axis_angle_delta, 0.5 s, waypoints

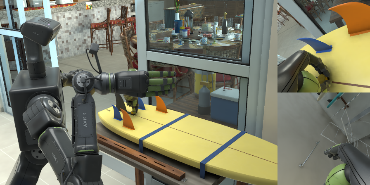R 409 -335 1355, 85 51 -13, 52 -85 11, 96, tips 15 -12 123, 21 106 124, 4 106 125, -13 107 122, -28 104 102. L 499 602 844, 1 0 -100, -39 -92 -1, 13, tips 16 -36 121, 23 -56 123, 7 -71 126, -10 -43 56, -22 -42 51. Base. Camera 170 -1235 1630, 18 93 -33, 98 -21 -5

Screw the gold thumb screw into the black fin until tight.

right position: 0.1 0.1 0.0; rotation: 0.89 0.44 0.12 0.1
left position: -0.6 0.5 -0.2; rotation: 0.10 0.55 0.83 1.3; gripper: 2.9; thumb: -0.1 1.1 0.3; index: 0.1 -1.2 0.3; middle: -0.1 0.2 -0.1; ring: 0.0 0.3 0.9; little: 0.0 0.3 0.8
base: 0.0 0.0 0.0
